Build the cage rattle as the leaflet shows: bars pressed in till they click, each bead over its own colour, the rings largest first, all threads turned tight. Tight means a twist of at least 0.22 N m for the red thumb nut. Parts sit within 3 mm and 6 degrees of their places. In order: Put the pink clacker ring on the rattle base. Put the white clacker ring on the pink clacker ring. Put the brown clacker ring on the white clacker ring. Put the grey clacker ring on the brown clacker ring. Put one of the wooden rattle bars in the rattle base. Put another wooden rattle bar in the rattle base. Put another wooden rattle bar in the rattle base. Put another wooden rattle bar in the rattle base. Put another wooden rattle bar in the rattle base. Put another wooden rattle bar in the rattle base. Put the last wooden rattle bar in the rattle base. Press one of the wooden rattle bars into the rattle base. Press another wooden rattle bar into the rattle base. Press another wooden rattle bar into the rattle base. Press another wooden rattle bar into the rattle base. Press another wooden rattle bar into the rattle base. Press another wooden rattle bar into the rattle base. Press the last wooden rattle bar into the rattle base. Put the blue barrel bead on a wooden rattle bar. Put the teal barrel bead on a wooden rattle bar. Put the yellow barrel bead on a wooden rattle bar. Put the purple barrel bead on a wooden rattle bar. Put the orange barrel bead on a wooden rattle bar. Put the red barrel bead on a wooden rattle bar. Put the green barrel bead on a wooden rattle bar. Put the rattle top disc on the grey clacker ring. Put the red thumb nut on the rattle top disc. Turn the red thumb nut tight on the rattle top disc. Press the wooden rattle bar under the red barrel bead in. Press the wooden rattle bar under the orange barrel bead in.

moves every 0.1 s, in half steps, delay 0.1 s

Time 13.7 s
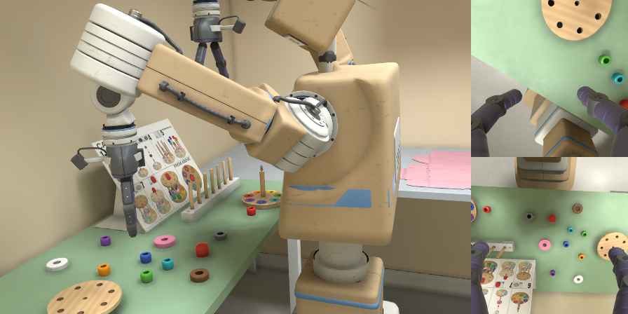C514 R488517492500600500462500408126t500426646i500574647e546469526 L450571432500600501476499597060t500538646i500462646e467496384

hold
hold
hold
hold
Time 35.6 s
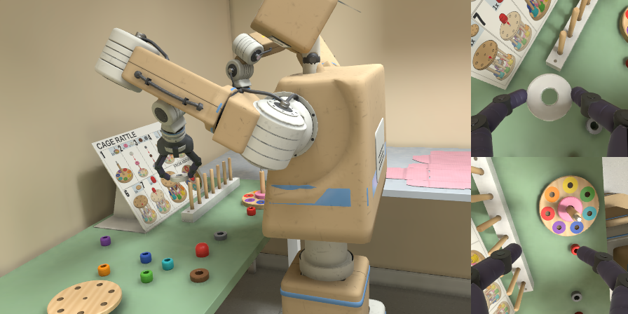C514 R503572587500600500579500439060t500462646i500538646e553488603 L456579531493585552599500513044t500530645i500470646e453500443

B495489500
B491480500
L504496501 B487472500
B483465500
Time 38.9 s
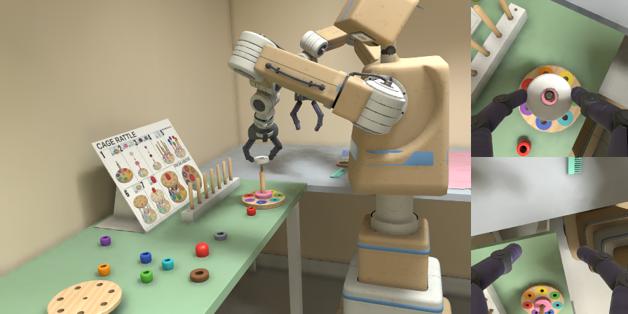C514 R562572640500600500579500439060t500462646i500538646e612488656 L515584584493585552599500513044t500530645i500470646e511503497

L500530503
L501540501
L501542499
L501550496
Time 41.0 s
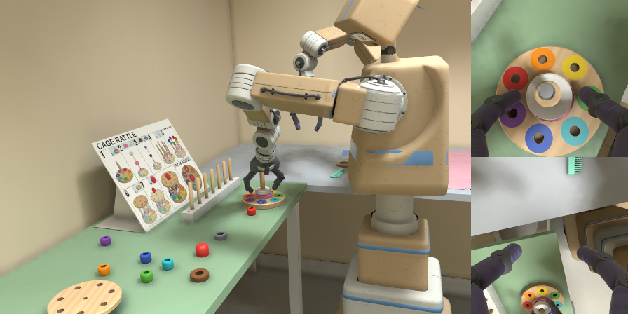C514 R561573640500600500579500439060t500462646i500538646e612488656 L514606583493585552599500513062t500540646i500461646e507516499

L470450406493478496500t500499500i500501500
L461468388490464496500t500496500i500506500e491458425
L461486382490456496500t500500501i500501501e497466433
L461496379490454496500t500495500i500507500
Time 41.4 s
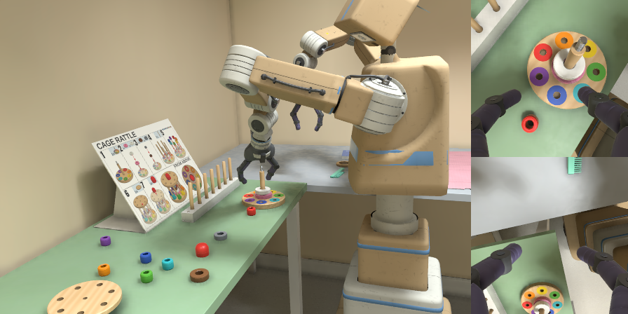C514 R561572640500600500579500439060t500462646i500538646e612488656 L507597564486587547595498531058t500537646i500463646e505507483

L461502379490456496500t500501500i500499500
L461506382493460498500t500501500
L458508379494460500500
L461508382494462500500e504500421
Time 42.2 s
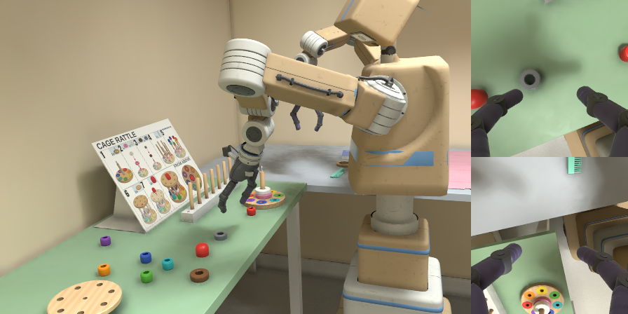C514 R562572640500600500579500439060t500462646i500538646e612488656 L490600514466590527562500578059t500538646i500463646e507510447

L461508382500462506500
L461508382501462507500e541548404
L461510382503460509500
L461514385503456511500
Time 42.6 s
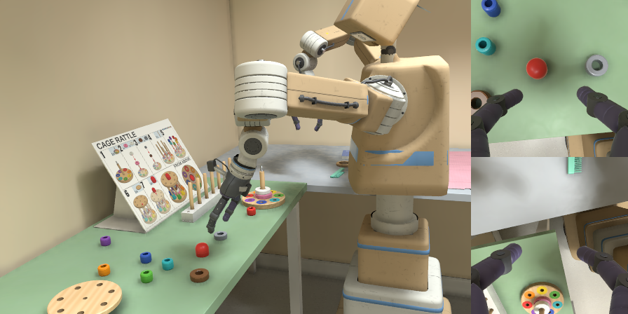C514 R561572640500600500579500439060t500462646i500538646e612488656 L481602490456588517538501592059t500538646i500463646e515521426

L463522391504456513500
L471536413503470509500
L481546438
L489532466499496501500
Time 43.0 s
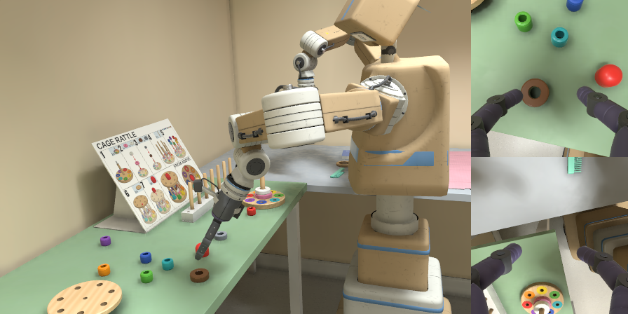C514 R561572640500600500579500439060t500462646i500538646e612488656 L474608469448585508514499599059t500538646i500463646e525529414

hold
hold
L504496501
L503500500
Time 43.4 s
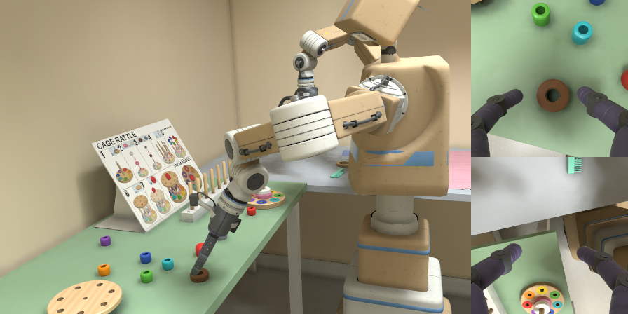C514 R561572640500600500579500439060t500462646i500538646e612488656 L472611466448585507513500599059t500538646i500463646e526530413

L500512503
L500526506
L500530506
L501528501501500501500
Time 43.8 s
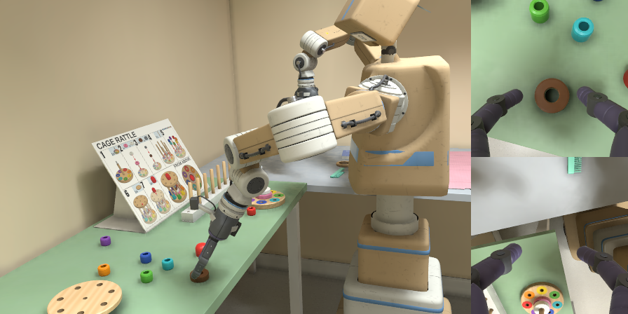C514 R561572640500600500579500439060t500462646i500538646e612488656 L472615466448585506513500599059t500538646i500463646e524531415

L503518500
hold
hold
hold
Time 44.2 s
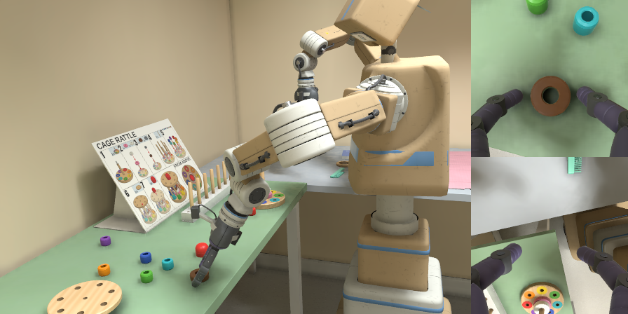C514 R561572640500600500579500439060t500462646i500538646e612488656 L472619467447585507513500599059t500538646i500463646e524532415

hold
Lt500494500i500506500
Lt500488500i500512500
Lt500488500
Lt500498500i500503500
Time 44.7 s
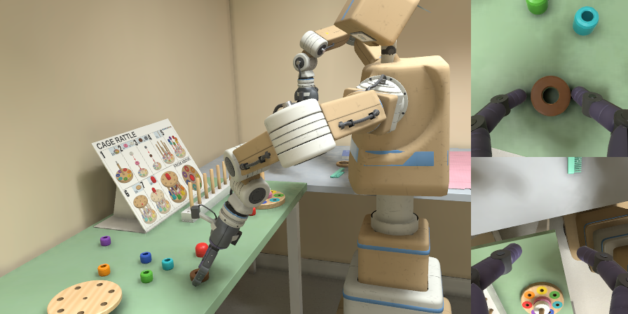C514 R561572640500600500579500439060t500462646i500538646e612488656 L472619467447585507513500599041t500528646i500471646e525532415

Lt500494498i500508498
Lt500490497i500515496
L503492503t500489497i500516496
L508464517t500489497i500516496
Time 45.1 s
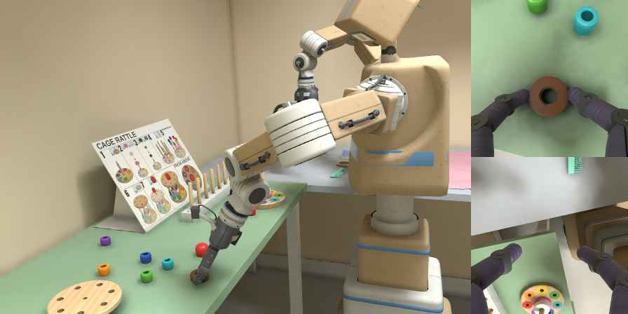C514 R561572640500600500579500439060t500462646i500538646e612488656 L472618467448585507513500599038t500527646i500472646e524532415

L514436534500504500500
L525430565496518496500
L534440592493534490500
L538454608493540490500
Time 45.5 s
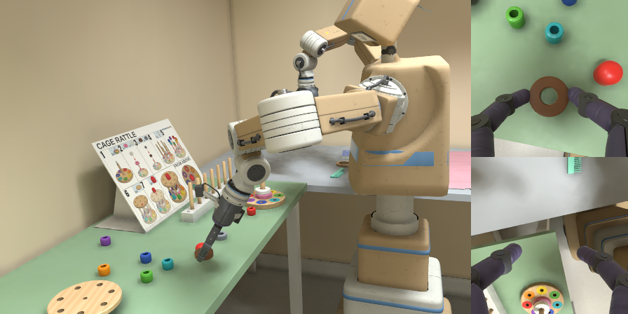C514 R561572640500600500579500439060t500462646i500538646e612488656 L477606479451587512525501597038t500527646i500473646e518526421

L542460612494538491500
L545464615497538491500
L544464614499538493500
L542464615500538494500
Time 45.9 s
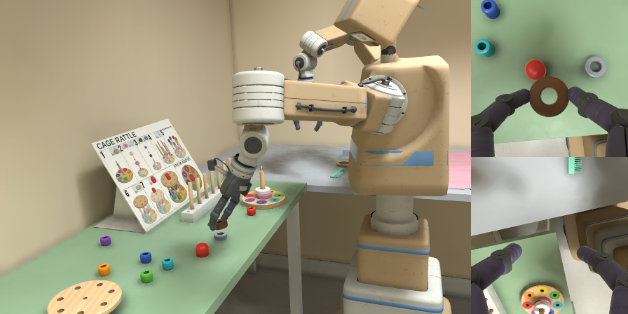C514 R561572640500600500579500439060t500462646i500538646e612488656 L485599503461589521551502586038t500527646i500473646e508518439

L542466612500536494500
L542466612501538496500
L541464611503538497500e489472583
L542464612503538497500e493472582
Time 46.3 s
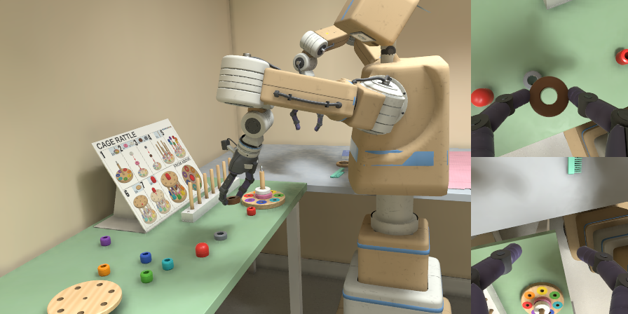C514 R561572640500600500579500439060t500462646i500538646e612488656 L494593527470590531572500570038t500527646i500473646e503512457

L542466609504538499500
L542466609506538500500
L542466609507536502500
L541466608507536502500
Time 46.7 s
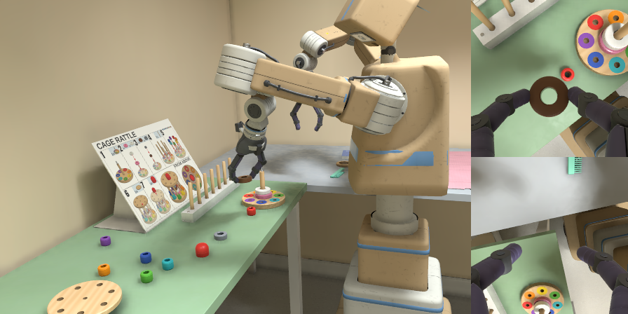C514 R561572640500600500579500439060t500462646i500538646e612488656 L503586551480590540588499548038t500527646i500473646e503508473

L542468609508538503500
L541472608511540506500
L541480608514542506500e512506564
L536502591510532504500
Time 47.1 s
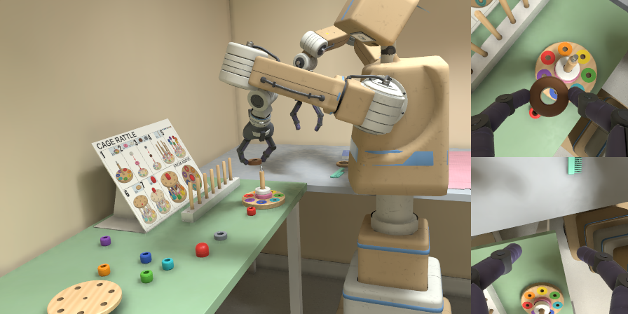C514 R562572640500600500579500439060t500462646i500538646e612488656 L512581574490586549598499521038t500527646i500473646e506508488

L526522567506518503500
L514520534504506501500
hold
hold
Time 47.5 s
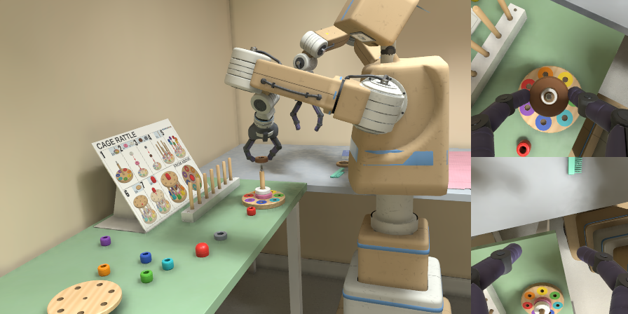C514 R562573640500600500579500439060t500462646i500538646e612488656 L515584584493585552599500513038t500527646i500473646e507511496

hold
L499516499
L499536499
L500546497
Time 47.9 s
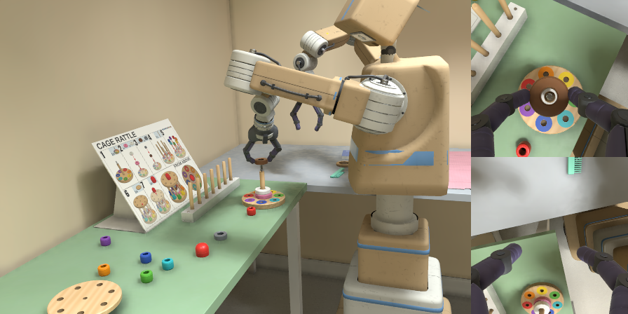C514 R562572640500600500579500439060t500462646i500538646e612488656 L515588584493585552599500513038t500527646i500473646e507513497

L501548496
L501558496
L501568496
L501562499
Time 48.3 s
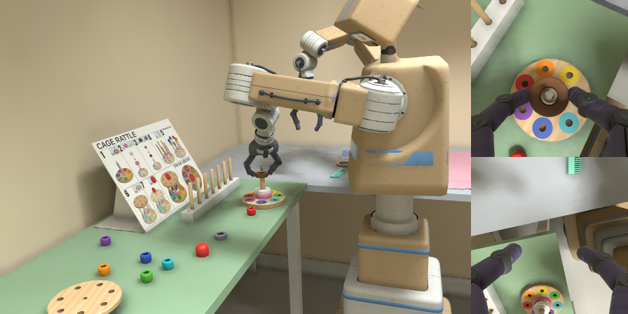C514 R562572640500600500579500439060t500462646i500538646e612488656 L515601584493585552599500513038t500527646i500473646e505522498

L501546499t500492498i500512497
L501524496t500497499i500504499
Lt500501500i500499500
Lt500503500i500497500
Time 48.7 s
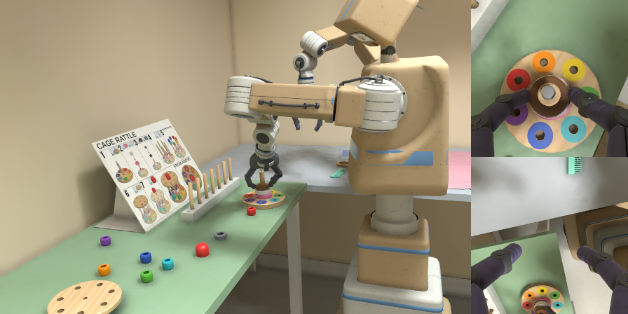C514 R562572640500600500579500439060t500462646i500538646e612488656 L515607584493585552599500513040t500528646i500471646e505526499

Lt500505500i500495500
Lt500508500i500492500
Lt500506500i500495500
hold
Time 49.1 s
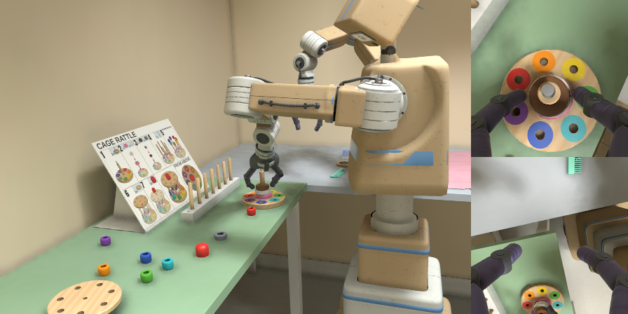C514 R562572640500600500579500439060t500462646i500538646e612488656 L515607584493585552599500513054t500536646i500465646e505526498

hold
hold
L500460489i500499501
L498426475500498500500i500500501
L494434436500484500500t500496500i500506500
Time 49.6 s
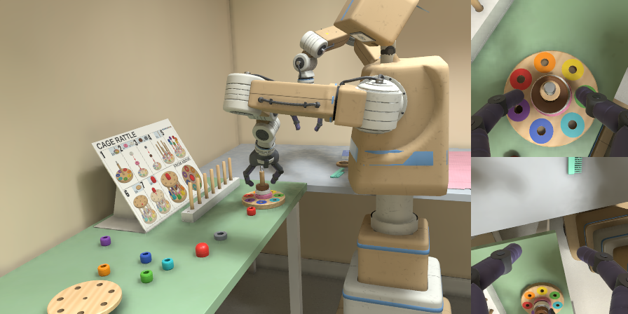C514 R561572640500600500579500439060t500462646i500538646e612488656 L514600582493585552599500514056t500537646i500464647e504521496

L490464398500470500500t500500501i500501500
L486496377500462500500t500495500i500507499
L482516375500460500500t500499500i500499500
L475528379500462500500t500500499e490506426
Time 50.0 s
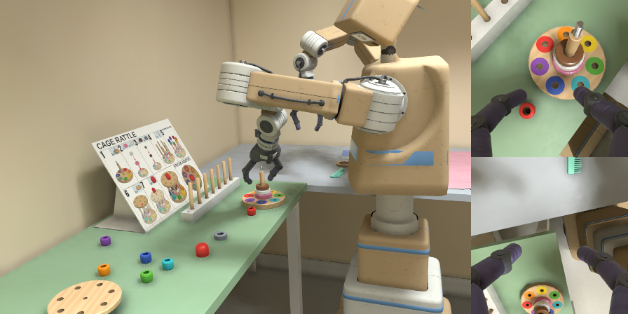C514 R562572640500600500579500439060t500462646i500538646e612488656 L511597559480584550593500537048t500533646i500469646e501518480

L463532382499462499500t500502500
L451532389499462499500
L439532392497462500500
L426532401499462501500
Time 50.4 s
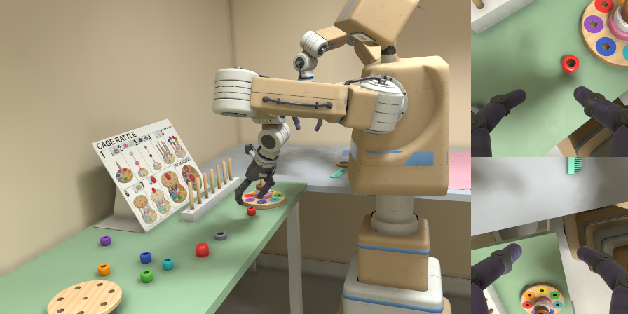C514 R562572640500600500579500439060t500462646i500538646e612488656 L501604535468585543579499561052t500535646i500466647e500522462

L419532411499464501500e512524421
L422526425499468501500
L433520443499474501500
L459512464500484500500
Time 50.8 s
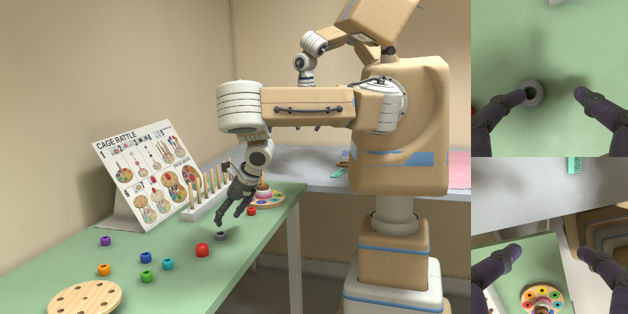C514 R561572640500600500579500439060t500462646i500538646e612488656 L484611519459585534563500578052t500535646i500466647e503526448

hold
hold
hold
L501496501
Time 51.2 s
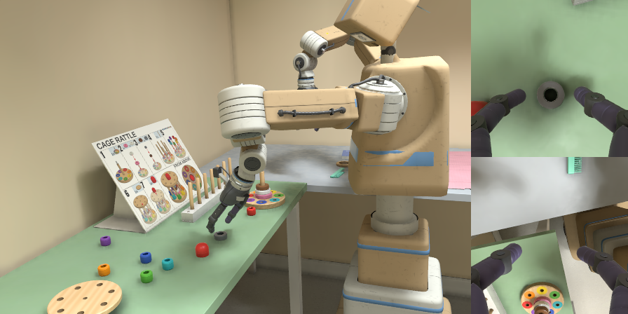C514 R561572640500600500579500439060t500462646i500538646e612488656 L482611518458585533561499579052t500535646i500466647e503527446

L500498500
L500512500
L501526501
L503534500
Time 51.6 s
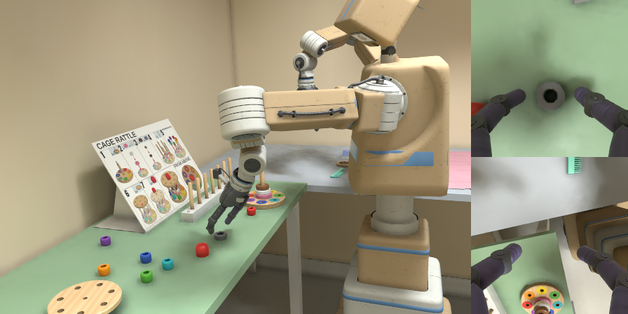C514 R561572640500600500579500439060t500462646i500538646e612488656 L482614518458585533561500579052t500535646i500466647e503529447

L503530500
L501518499
hold
hold
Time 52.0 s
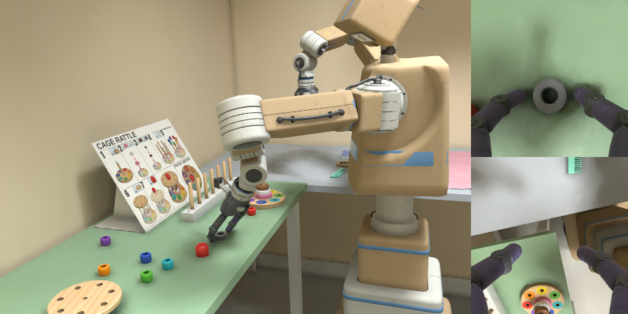C514 R562572640500600500579500439060t500462646i500538646e612488656 L482619518458585533561500579052t500535646i500466646e503532447

L501498499500498500500
hold
L503498500500500500500
Lt500494500i500505500
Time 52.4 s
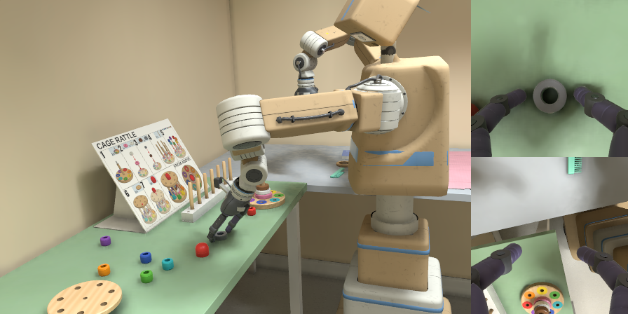C514 R561572640500600500579500439060t500462646i500538646e612488656 L482619518458585532561500579052t500535646i500466646e503532447

Lt500488500i500512500
Lt500488500
L501498499t500498500i500502500
Lt500495498i500508498
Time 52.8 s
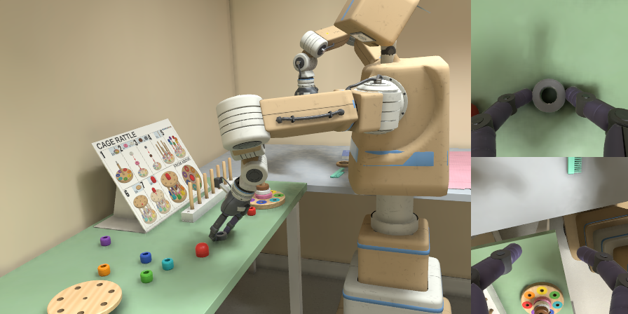C514 R561572640500600500579500439060t500462646i500538646e612488656 L482619518458585532561500579034t500525646i500474647e503532447

Lt500491497i500514496
L503492500t500494499i500508498
L510462513t500496500i500506499
L517430531500504500500t500496499
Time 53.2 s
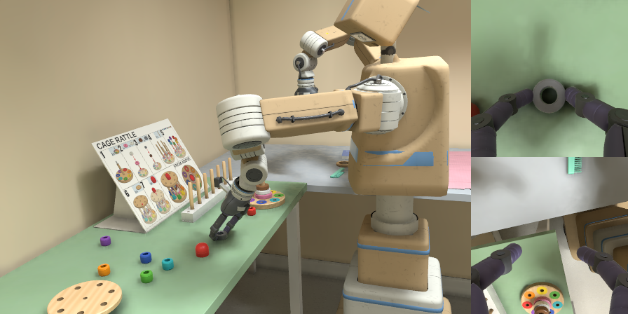C514 R561572640500600500579500439060t500462646i500538646e612488656 L483616519458585532561500579032t500524646i500476646e502530448

L530420560500518500500
L543426584500534500500t500494498i500509498e492448558
L550436600500540500500t500496499i500507498e493454571
L554440604500540500500i500506498e498456578
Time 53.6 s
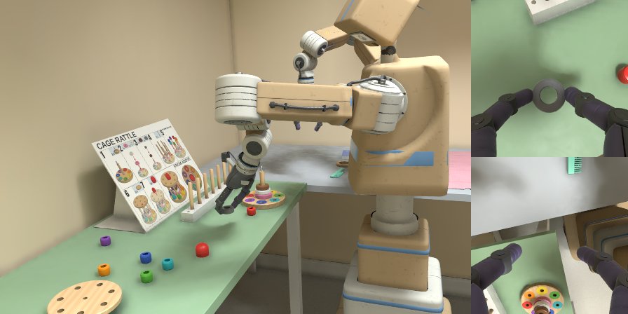C514 R561572640500600500579500439060t500462646i500538646e612488656 L490601535465585540575500566032t500524646i500475646e501520459

L554444604500538500500
L552444603500536500500
L552444603501536499500
L552446603501536499500
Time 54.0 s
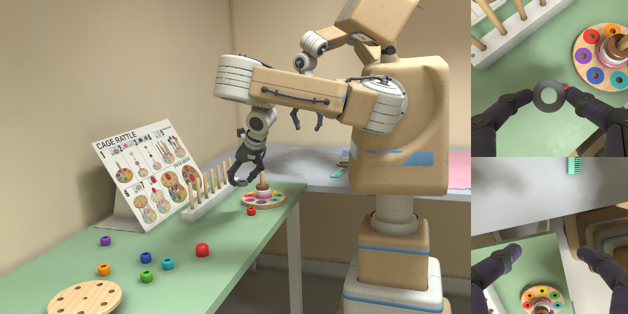C514 R562572640500600500579500439060t500462646i500538646e612488656 L502590557477585547590500544032t500524646i500475646e502512476

L552448605501540499500
L552454603501542501500
L547480588503534500500
L536508568501522499500i500507499
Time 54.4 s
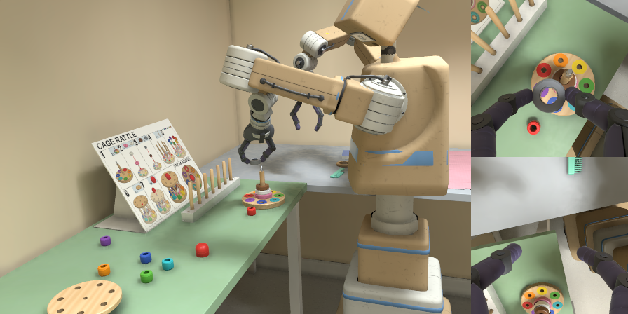C514 R562572640500600500579500439060t500462646i500538646e612488656 L512582579491585552598500518032t500524646i500475646e506509491

L519514537501510499500
L507504510t500495499i500509498
Lt500496499i500507498
Li500506498
